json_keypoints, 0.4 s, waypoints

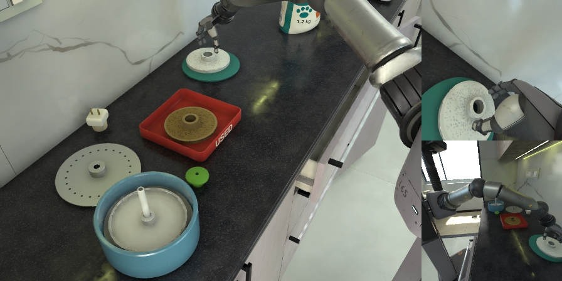R 415 -691 895, 0 0 -100, 56 -83 0, 57, tips 13 4 105, 20 74 106, 5 74 106, -8 33 55. Base. Camera 467 378 1492, -3 -73 -68, -100 7 -3
{"arm": {"points": [414.2, -691.2, 1015.3, 393.0, -659.4, 895.2, 436.3, -723.3, 895.4], "thumb": [12.6, 4.0, 104.7], "index": [19.8, 73.9, 105.5], "middle": [5.2, 73.6, 105.6], "ring": [-8.5, 33.5, 55.4]}, "base": [0.0, 0.0, 0.000]}

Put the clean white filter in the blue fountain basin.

{"arm": {"points": [419.2, -694.9, 983.3, 402.0, -668.9, 863.3, 437.3, -721.0, 863.4], "thumb": [12.7, 10.9, 104.7], "index": [19.8, 65.9, 105.5], "middle": [5.1, 64.8, 105.6], "ring": [-8.5, 33.4, 55.5]}, "base": [0.0, 0.1, 0.000]}
